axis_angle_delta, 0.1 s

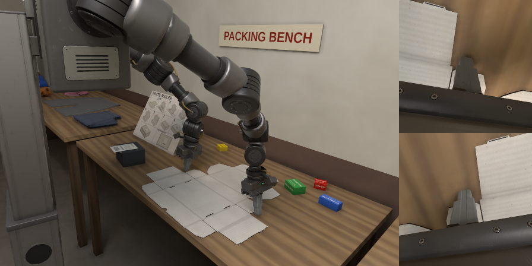R 553 -241 16, 2 -19 -98, -99 -12 0, 0. L 502 179 15, -2 19 -98, 99 12 0, 0. Base. Camera -99 -848 583, 52 80 -32, 85 -53 4

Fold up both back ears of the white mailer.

right position: 0.0 0.0 -0.5; rotation: 0.44 -0.75 0.49 0.1; gripper: 0.0
left position: 0.0 -0.1 -0.5; rotation: 0.13 -0.99 -0.10 0.2; gripper: 0.0
base: 0.0 0.0 0.0
